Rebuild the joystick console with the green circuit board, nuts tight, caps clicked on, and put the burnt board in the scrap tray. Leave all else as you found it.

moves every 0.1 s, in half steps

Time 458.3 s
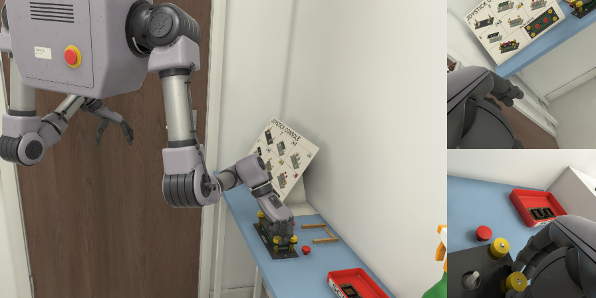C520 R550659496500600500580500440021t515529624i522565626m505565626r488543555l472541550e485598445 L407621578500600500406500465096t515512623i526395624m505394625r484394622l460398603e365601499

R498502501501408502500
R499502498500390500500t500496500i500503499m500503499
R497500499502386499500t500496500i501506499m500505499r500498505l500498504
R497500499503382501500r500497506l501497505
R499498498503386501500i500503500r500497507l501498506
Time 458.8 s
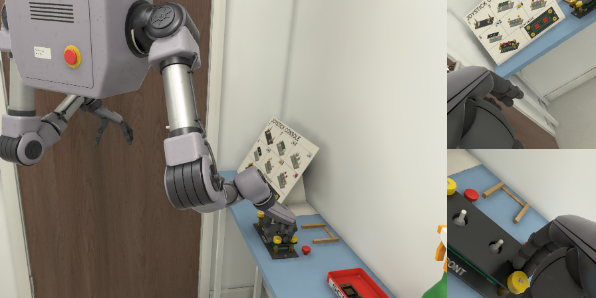C520 R549660496500600499592500539029t514525624i523570625m505568624r489540560l473538555e490584421 L407621577500600500406500465096t515512623i526395624m505394625r484394622l460398603e365601499

R499498498503392501500m500501501r500500506l500499505
R499500498501398502500i500499500
R501500497501414502500l500500502
R504498498503428501500r500500501l500500501
R504498498501436502500t501500501
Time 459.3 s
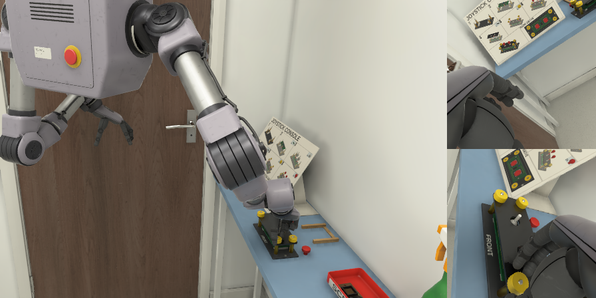C520 R549660496500600500532500595030t514524624i523570625m505569625r489540566l473538559e510567412 L407621578500600500406500465096t515512623i526395624m505394625r484394622l460398603e365601499

R504500498498442501500
R502500499500442500500
R501500497499440503500
R502500499499438503500
R502498499499432503500
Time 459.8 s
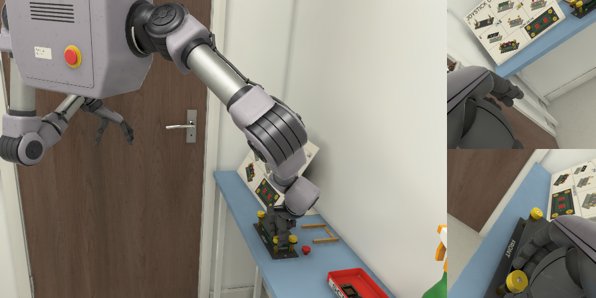C520 R550660495501600500477500597030t515524625i522569625m505569625r489540566l473538559e528557419 L407621578500600500406500465096t515512623i526395624m505394625r484394622l460398603e365601499

R498498501499428503500
R501498502499420503500
R501498502499402503500
R501498502499410503500
R500498500499448503500
